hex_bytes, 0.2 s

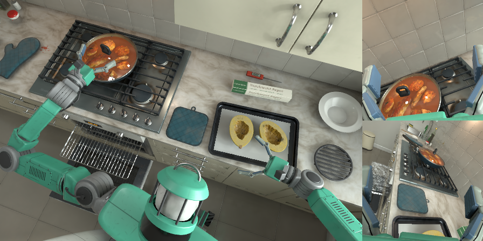R 231 829 220, -86 7 50, 47 -28 84, 116. L -314 755 596, 47 7 88, 87 11 -48, 116. Base. Camera 2067, 0 92 39, 100 0 0

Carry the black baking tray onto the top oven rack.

7BB8437A67B67D68220007C88D181980C7867DB000800800800
